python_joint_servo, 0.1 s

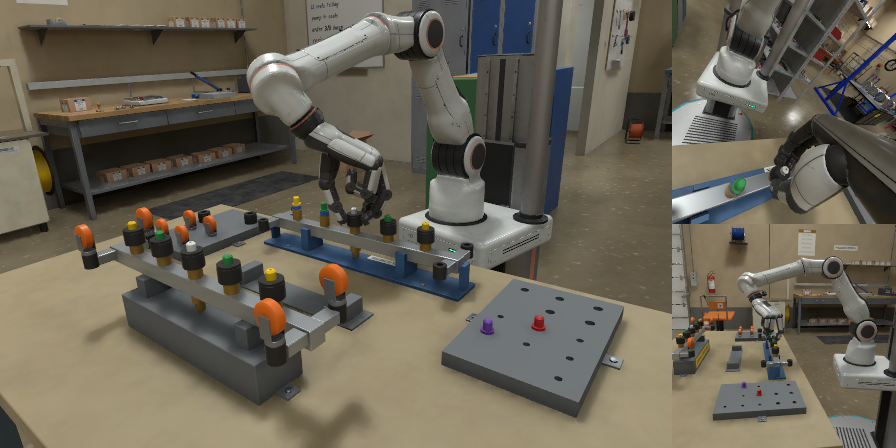R joints -7 26 80 -27 131 168, 526 118 105, 0 0 -100, -87 49 0, 23, tips 21 45 176, 33 89 178, 9 89 177, -14 61 80, -31 59 73. Torso joints 404. Base. Camera 1085 815 402, -56 -76 -33, -79 61 -5
arm.servo_j([-0.120, 0.457, 1.397, -0.463, 2.293, 2.931])
arm.gripper.move(0.023)
arm.move_thumb(0.021, 0.045, 0.176)
arm.move_index(0.033, 0.089, 0.178)
arm.move_middle(0.009, 0.089, 0.177)
arm.move_ring(-0.014, 0.061, 0.080)
arm.move_little(-0.031, 0.059, 0.073)
torso.move(0.404)
base.move(0.000, 0.000, 0.000)

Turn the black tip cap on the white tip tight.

arm.servo_j([-0.125, 0.464, 1.386, -0.480, 2.308, 2.911])
arm.gripper.move(0.008)
arm.move_thumb(0.022, 0.047, 0.176)
arm.move_index(0.033, 0.087, 0.178)
arm.move_middle(0.009, 0.088, 0.177)
arm.move_little(-0.030, 0.059, 0.073)
